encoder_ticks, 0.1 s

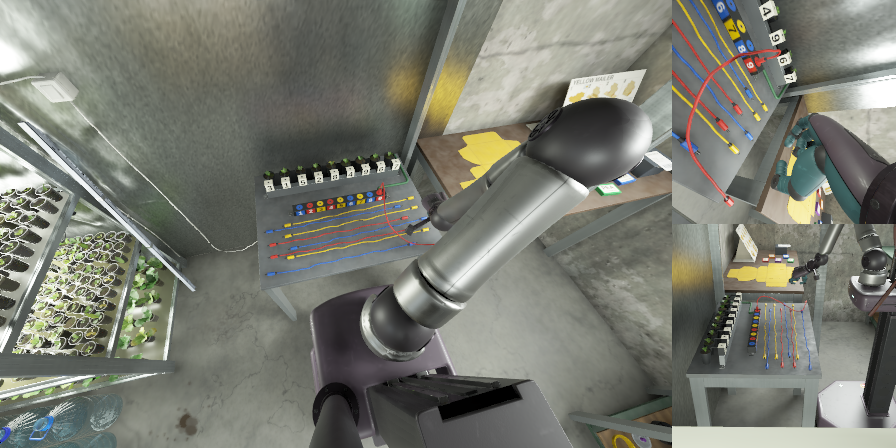R joints 62 38 18 127 -5 -30 -60, 395 -315 161, 2 -54 -84, 100 4 0, 12, tips 17 28 106, 17 66 108, 6 44 74, -10 40 66, -21 39 60. Torso joints 743. Base. Head -12 58. Camera 8 138 854, 52 -11 -85, -21 -98 0
2751,2483,2255,3490,1991,1709,1364,12,17,28,106,17,66,108,6,44,74,-10,40,66,-21,39,60,743,0,0,2048,1907,2708

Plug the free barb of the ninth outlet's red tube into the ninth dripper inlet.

2846,2575,2237,3486,1868,1642,1372,12,17,28,107,18,67,108,6,44,74,-10,40,66,-22,39,59,743,0,0,2048,1907,2708
